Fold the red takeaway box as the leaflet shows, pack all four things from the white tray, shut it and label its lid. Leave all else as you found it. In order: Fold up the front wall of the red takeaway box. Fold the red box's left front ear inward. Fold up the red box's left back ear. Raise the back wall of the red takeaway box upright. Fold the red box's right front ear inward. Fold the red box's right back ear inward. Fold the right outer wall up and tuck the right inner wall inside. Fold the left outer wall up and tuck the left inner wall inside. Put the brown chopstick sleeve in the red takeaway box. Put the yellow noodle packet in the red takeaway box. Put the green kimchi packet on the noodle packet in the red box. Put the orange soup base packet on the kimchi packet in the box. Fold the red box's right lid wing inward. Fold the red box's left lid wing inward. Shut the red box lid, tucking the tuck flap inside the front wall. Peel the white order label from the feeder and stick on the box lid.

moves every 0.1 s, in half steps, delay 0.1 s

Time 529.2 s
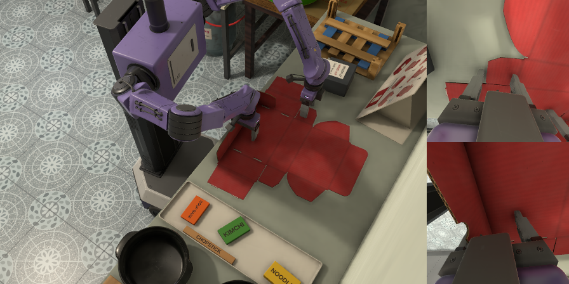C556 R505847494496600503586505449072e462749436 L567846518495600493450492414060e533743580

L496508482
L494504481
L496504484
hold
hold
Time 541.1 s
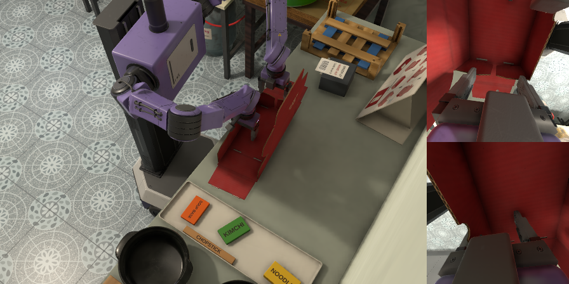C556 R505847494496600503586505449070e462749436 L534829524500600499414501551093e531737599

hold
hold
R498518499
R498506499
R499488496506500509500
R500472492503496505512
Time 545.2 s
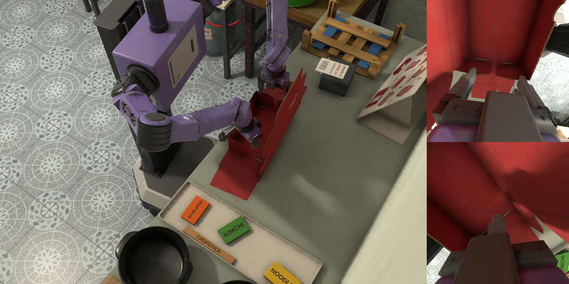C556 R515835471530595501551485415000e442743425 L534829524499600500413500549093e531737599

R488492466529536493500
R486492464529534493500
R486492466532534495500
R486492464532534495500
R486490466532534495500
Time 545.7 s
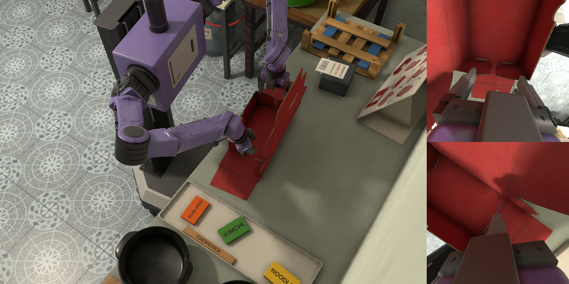C556 R511832464537592513526504403000e427747418 L534829524499600500413500549093e531737599

R486492464529534493500e422544481
R487490464529534493500e423548485
R487490464529534493500
R489490463532534495500
R491492463532534495500
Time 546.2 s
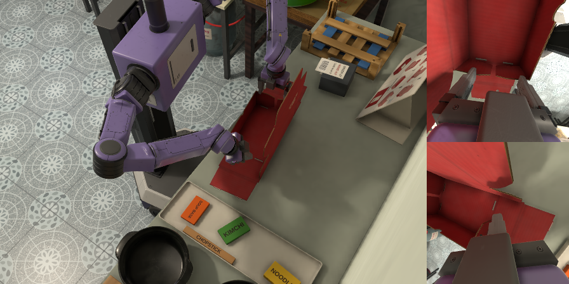C556 R507829456547585523501525403000e410757413 L534829524499600500413500549093e531736599

R499492461532534495500
R509492459530534497500
R531494456531534499500
R555498452533532501500
R578502449533530502500
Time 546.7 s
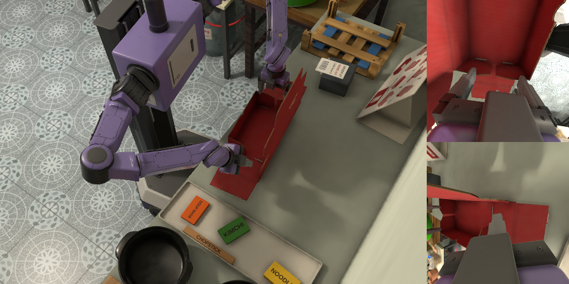C556 R509827448556578529478548415000e399764413 L534829524499600500413499549094e531737599

R591504448531528503500
R580514463523522503500
R559526480515514503500
R537542502
R524552513
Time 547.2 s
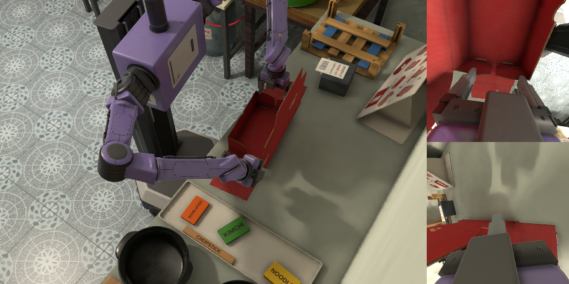C556 R524830440559573534463562430000e413760413 L534829524499600500413500549093e531736599

R502546518e510514498
R480530519e483512498
R453516525
R437508537
R439508557493500506500
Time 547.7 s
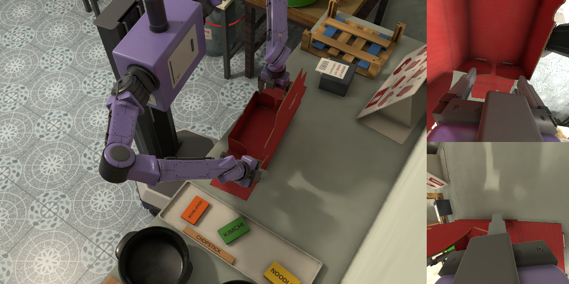C556 R520836445559573534463562430000e414762412 L534829524499600500413499549093e531736599

R455508572484500510500e500460508
R476510584473500517500e555430514
R493514586464500521500e598418524
R512514579460500524500
R529516571460500522500
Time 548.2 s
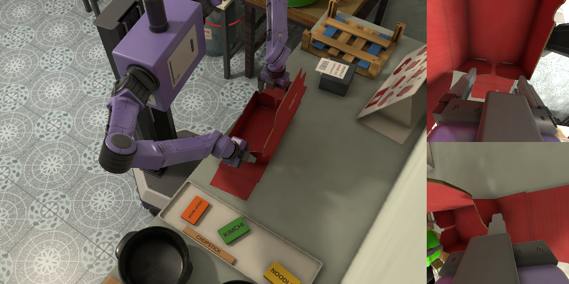C556 R511838461552583520458545421000e417752415 L534829524499600500413499549093e531737599

R545514559462500521500
R557514550464500521500
R568512536467500518500
R569510525475500514500
R551508515486500509500
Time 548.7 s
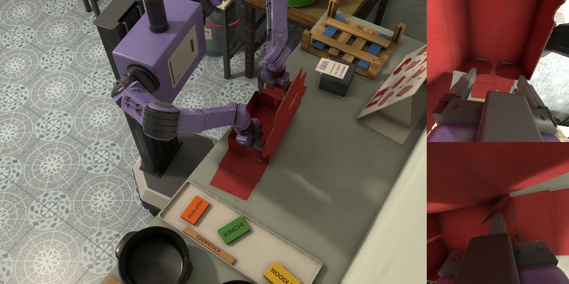C556 R521840472539592495454515413000e448738431 L534829524499600500413499549093e531737599

R528504506
hold
hold
hold
hold
R506504499
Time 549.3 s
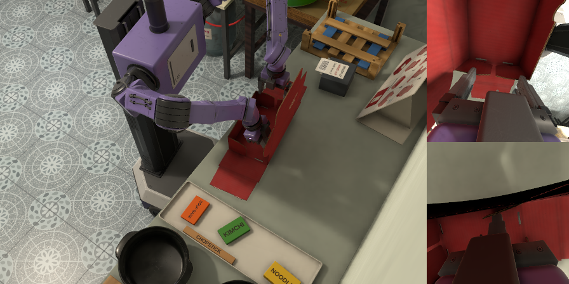C556 R525841474536593491453510412000e455737437 L534829524499600500413499549093e531737599

R510506498
Re503508495
hold
hold
R505504497
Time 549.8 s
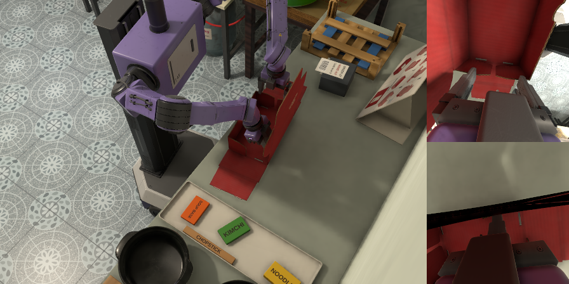C556 R526841474537593491454510412000e456738437 L534829524499600500413499549093e531737599

hold
hold
R496482501500500502500
R484458504501500506500
R470430505504498509500
R461420501505498511500e436466482
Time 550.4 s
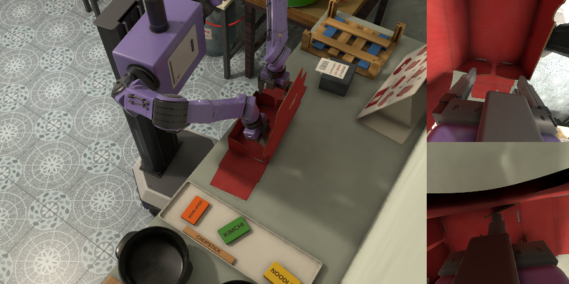C556 R524836474535593491453509412000e454736436 L534829524499600500413500549093e531737599

R454432488508498515500
R450452469508500517500
R437476443509498522500
R426494421512498526540e411528443
R421510406513498528540e408544441
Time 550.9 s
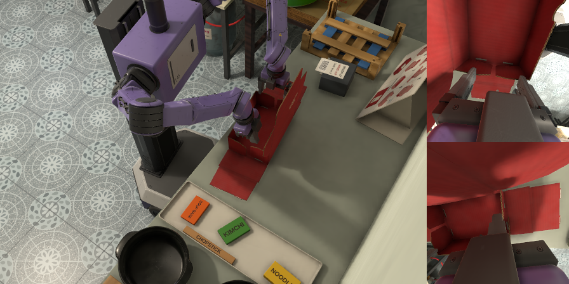C556 R512824468525597497453509412000e439732430 L534829524499600500413499549093e531737599

R421524399513498528540e414552446
R431544399510498524540e428554457
R441562405509498521540e445556466
R454572418508498517513e464550476
R467574438505498513500e481542482
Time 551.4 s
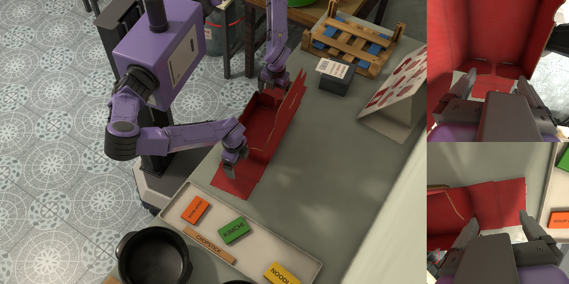C556 R496831447508600505454508412094e421743419 L534829524499600500413499549093e531737599

R482566459
R493562477501500506500
R500558490
R503554497
R507538504
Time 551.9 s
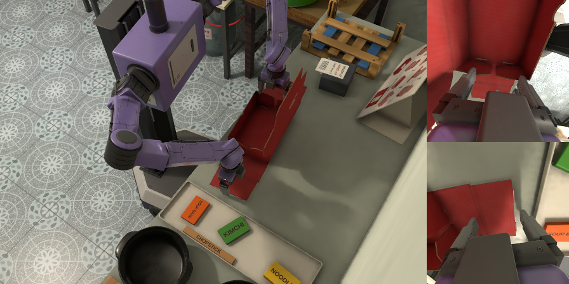C556 R493845440503600507454508412094e421750416 L534829524499600500413499549093e531737599

R511520512
R512508516
R513506520
R512506518
hold
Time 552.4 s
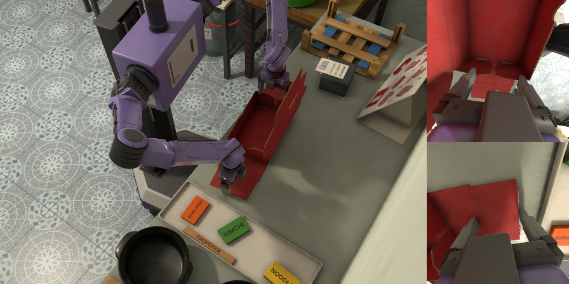C556 R493847442502600506453506412094e425749417 L534829524499600500413499549093e531737599

hold
hold
R507498504e491510496
R508490506
R510476508
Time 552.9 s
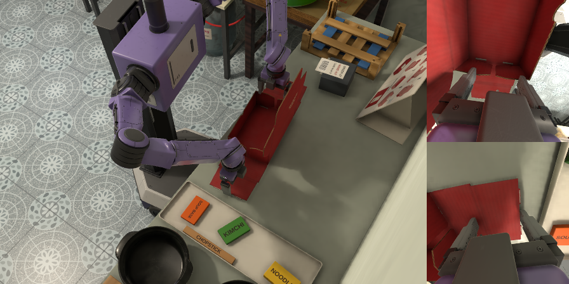C556 R494847443502600506453506412094e426749417 L534829524499600500413499549093e531737599

R513464511
R516454517
R520450522
R521450530
R525454537e506482509
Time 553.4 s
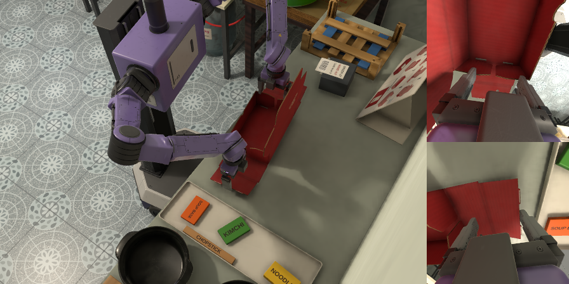C556 R495839444502600506453506412094e424746418 L534829524499600500413499549093e531737599

R528460543e514482509
R528466541e512486507
R514476515507500496500
R495484481513500493488
R474486442516500490500
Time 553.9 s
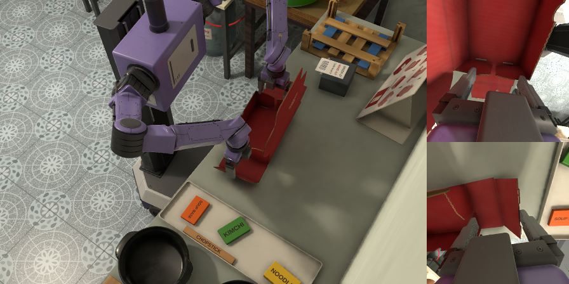C556 R498830450502600507453507412094e426742420 L534829524499600500413499549093e531737599

R461492419520500489470
R457510413522500489500e387582475
R458532417522500489460
R465552430521500491460
R473564447519500492471
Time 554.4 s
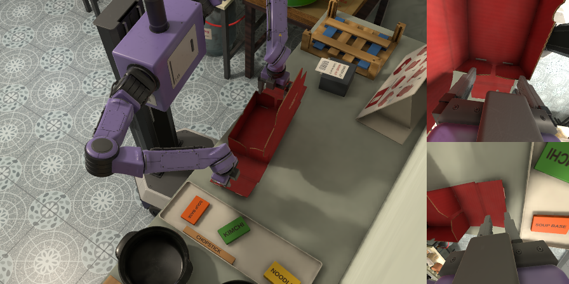C556 R489831434511597522454525415018e405755414 L534829524499600500413499549093e531737599

R486580468515500492500
R497588486511500495500
R503568497
R506538499502500500500
hold
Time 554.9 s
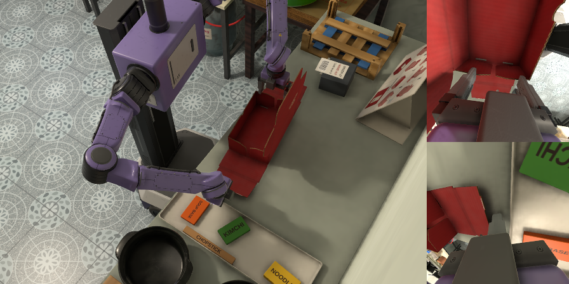C556 R486847429515594531456535417000e401763413 L534829524499600500413499549093e531737599

R504504499
hold
hold
hold
R515504511
R524500523
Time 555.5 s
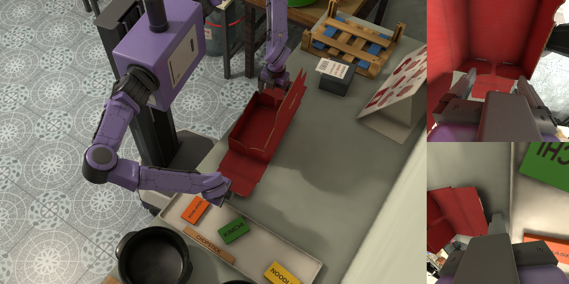C556 R486847429516594531456535417000e401764413 L534829524499600500413499549093e531737599

R525484527500498500500
R522460526
R523432528500500498500
R527416537499502496500e489484505
R528410543499502494500e493484506
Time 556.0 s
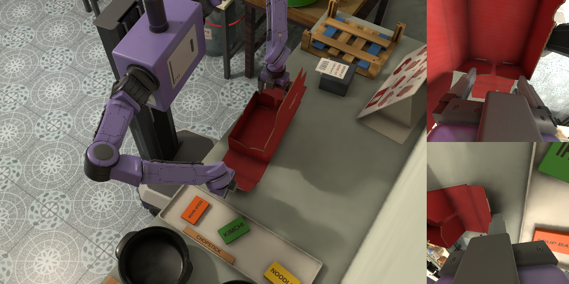C556 R490839434516594530457534417000e403760413 L534829524499600500413499549093e531736599

R531416544496504493520e495482505
R531432546496504491500
R532448548495506489540
R533464552495506487530
R536474557492506485530
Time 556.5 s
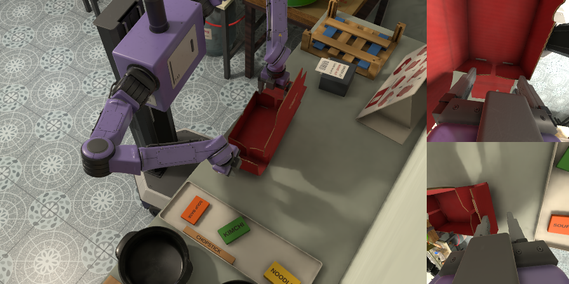C556 R495823445524593527456535417050e402756414 L534829524499600500413499549093e531737599

R542482566492506485500
R548490575493504487500e551458507
R556504581495504489500e573450512
R563522584496504491500e592448517
R558536573496504491500e593458521
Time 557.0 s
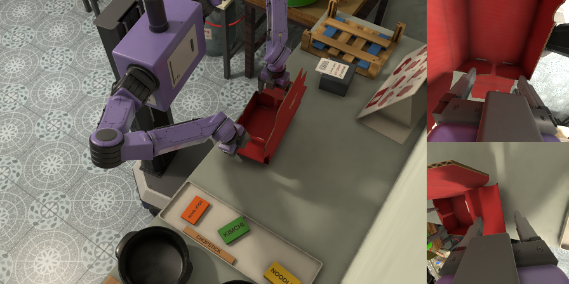C556 R504820460534592520456535417070e410748416 L534829524499600500413499549093e531737599

R552546556494502491496e587468523
R543546535483502498500e590464532
R538542520470502503490
R530542507461502509500
R526546496459502510496
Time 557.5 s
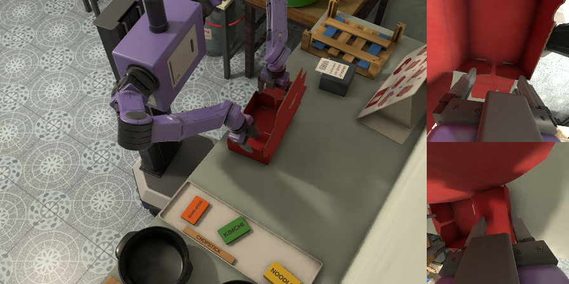C556 R513828471537593508455525414056e431738423 L534829524499600500413499549093e531737599

R520548487461502507500
R518546481464502504492
R514542480470500503500e559496542
R512538481476500502494
R506526480482500502500
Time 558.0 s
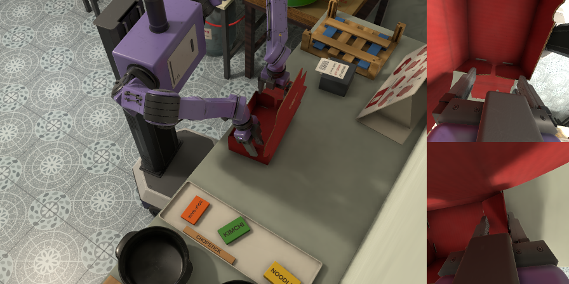C556 R516837468533593482454499411039e449731437 L534829524499600500413499549093e531737599

R502516481488500503489
R498506482
R496506484500500500490
R499506486507500496490
R501506494513500495494
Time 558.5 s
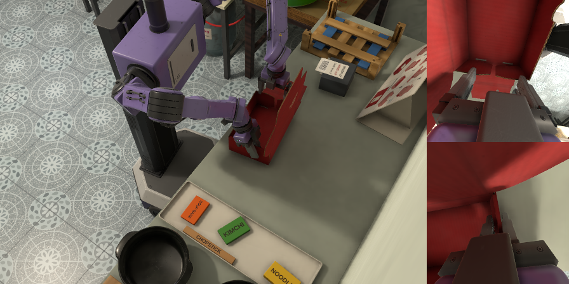C556 R515839465534591477454495411020e451731438 L534829524499600500413499549093e531737599

hold
hold
hold
R503502493500502500495
hold
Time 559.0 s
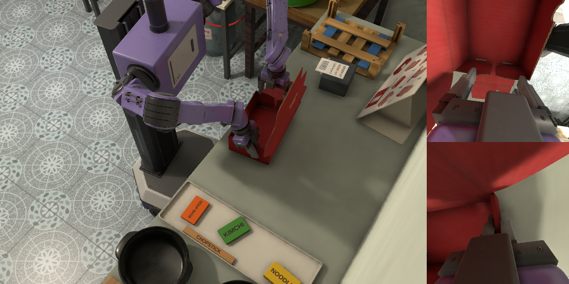C556 R515839465536592482454501411015e449733435 L534829524499600500413499549093e531737599

R503506495
R503522495
R503538495
R503548495
R503554495501500504500e523532493
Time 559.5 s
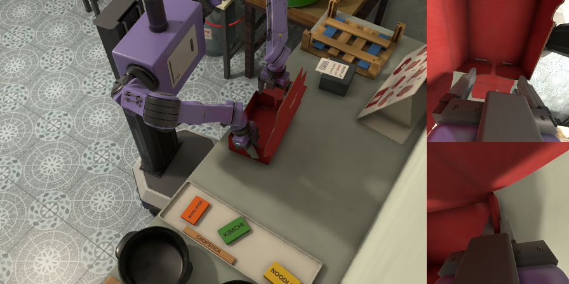C556 R515841465537591482454501411014e449733435 L534829524499600500413499549094e531737599

R503550495
R505544497
R505538497
hold
hold
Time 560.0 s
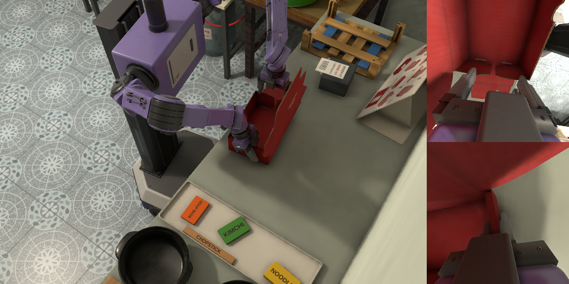C556 R515845465535592481454500411014e452736435 L533829524499600500413499549094e531737598

hold
hold
R505524495 L512512497501498498500
R505520495 L518492496501494496500
L527474502501482496500e490486511
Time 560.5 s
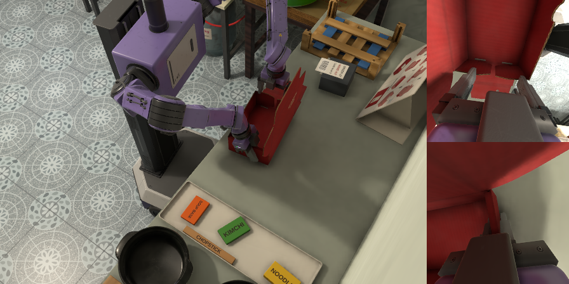C556 R515845465535592482454500411014e452736435 L533829524498600500413498549094e531737598

L530464507500472498500
L527468518500462500500
L524482525500456500500
L525494529500454500500
L523500529500454500500
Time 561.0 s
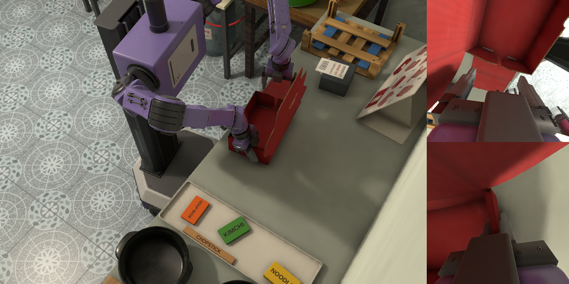C556 R515845465535592482454500411014e452736435 L538823528500600500403500526094e528733602

L523504529500454500500
L521506530500454500500e492492520
L521508528500452502500e492494520
L521510528500452502500e494496518
L518514526500454502500
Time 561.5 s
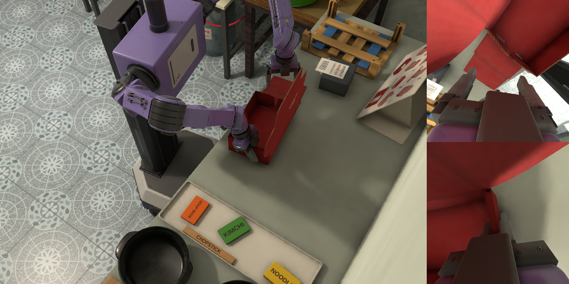C556 R515845465535592482454500411014e452736435 L542823535500600499400500491094e526731607

L518514525500454502500
L518518525499454502500
L518520525499454502500
L518520523499454502500
L517520521499454504500e498500511
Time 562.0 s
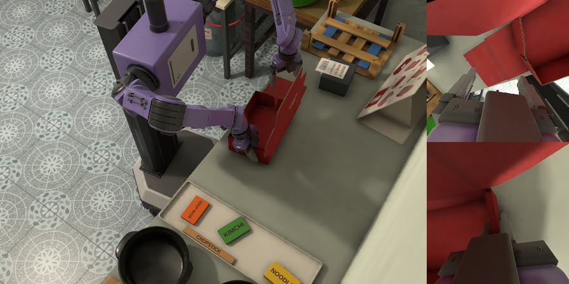C556 R515845465535592482454500411014e452736435 L545826541499600498410498457094e524729610

L517522521499454504500e498502511
L520524522499454504500e498502511
L518524523499454502500e497500507
L518526523499452502500e497500507
L517536521499452502500
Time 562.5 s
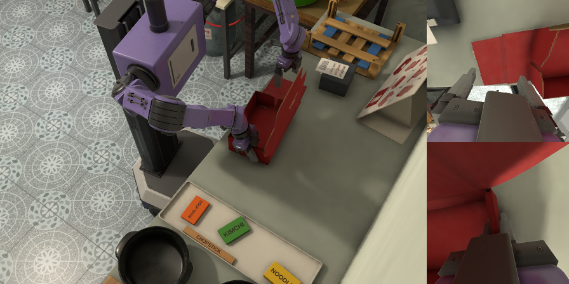C556 R515845465535592482454500411014e452736435 L548831547497600496431495428094e523729612

L517544521499456502500
L514548515499466502500
L510544508500478502500
L507534503
L504522499500496500500
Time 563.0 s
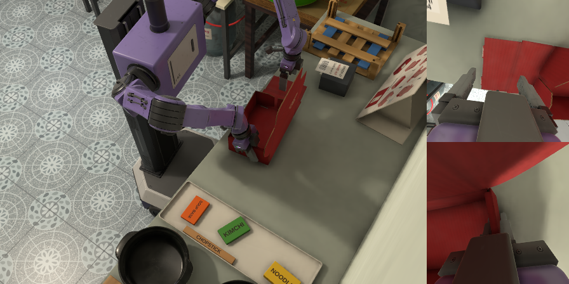C556 R515845465535592482454500411014e452736435 L551839551497600494453494412094e524730611

hold
hold
L503504497
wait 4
L503502497
hold
L503500497
hold
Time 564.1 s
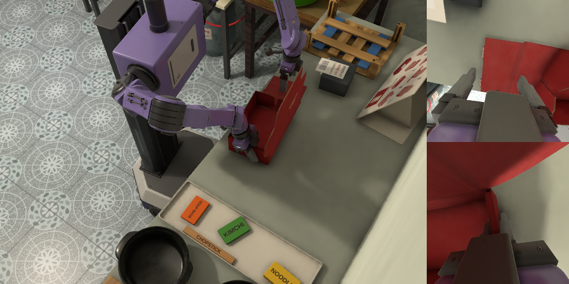C556 R515845465535592482454500411014e452736435 L551841551498600494453493412094e525731610

hold
hold
L503512497
L503522495
L503536495
L505542495e519524485
